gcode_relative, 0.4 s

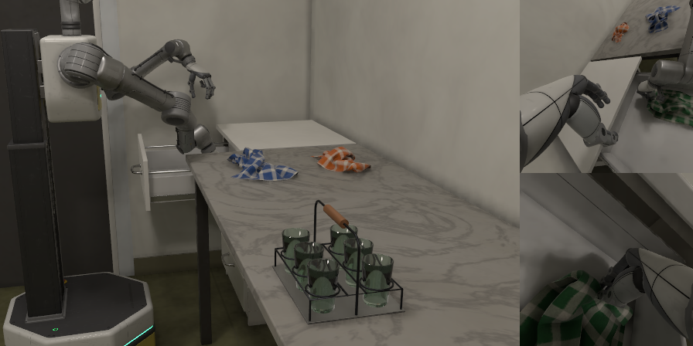R 605 224 627, -9 0 -100, 100 -2 -9, 0, tips 17 39 135, 26 55 136, 6 53 136, -11 46 60. L 567 435 974, 0 0 -100, -77 64 0, 60, tips 12 -13 134, 26 -89 135, 7 -89 135, -11 -44 71. Base. Camera 125 -2123 1319, 26 93 -26, 96 -27 0

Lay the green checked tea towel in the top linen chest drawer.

T1 G91 G1 X-0.4 Y-0.1 Z-0.3 A-0.1 B0.1 C0.0 S6.9
T1 M100 (thumb) -2.5 -17.2 3.4
T1 M100 (index) 2.3 18.3 3.0
T1 M100 (middle) 0.5 18.6 2.7
T1 M100 (ring) 0.0 -2.6 6.7
T2 G91 G1 X0.0 Y0.0 Z0.0 A0.0 B0.0 C0.0 S59.5
